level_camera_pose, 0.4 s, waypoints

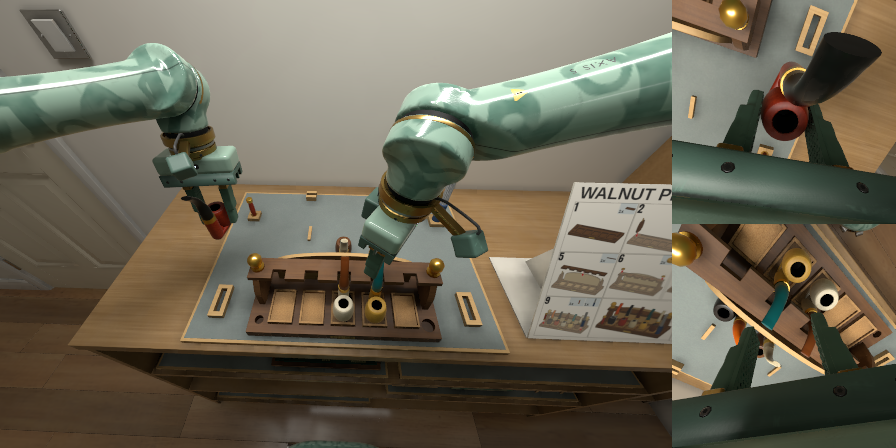R 72 322 227, -8 99 6, -59 0 -81, 50. L -213 319 317, 2 99 -16, -100 0 -7, 39. Base. Camera 506, 0 73 68, 100 0 0
R518580307492599506441500419050 L447580329502599484400500493039 B500500500

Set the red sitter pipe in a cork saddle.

R518581321496600501483500402050 L453580325509599485413501451029
